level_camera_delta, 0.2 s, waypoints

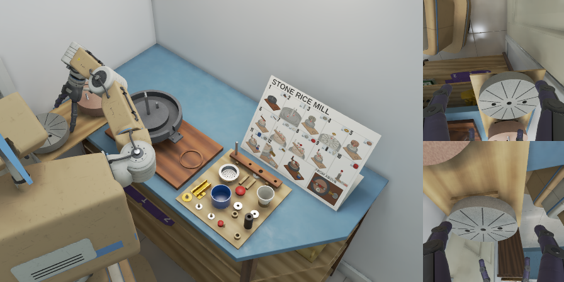R -551 1132 1075, -43 85 -30, 57 0 -82, 126, tips 0 -74 146, 0 74 147. L -690 1119 929, 16 97 21, -72 -3 70, 126, tips 0 75 146, 0 -74 147. Base. Camera 1229, 0 77 64, 100 0 0

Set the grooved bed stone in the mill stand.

R491498506500500500500t500500500i500500500 L501502518507496493500t500500499i500501500 B500500500
